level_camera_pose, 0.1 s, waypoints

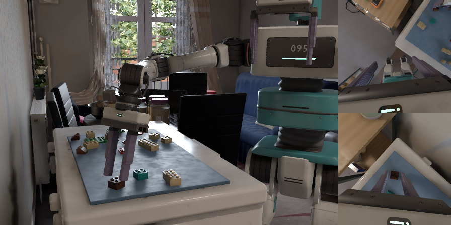R -138 321 844, -16 96 -22, -80 0 60, 46. L 292 31 910, 0 100 0, -88 0 47, 128. Base. Camera 371, 0 19 98, 100 0 0
R466580461484596478420500560046 L573508478500600500412500547128 B500500500

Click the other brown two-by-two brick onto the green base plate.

R465584461483596478421500561046 B501501500
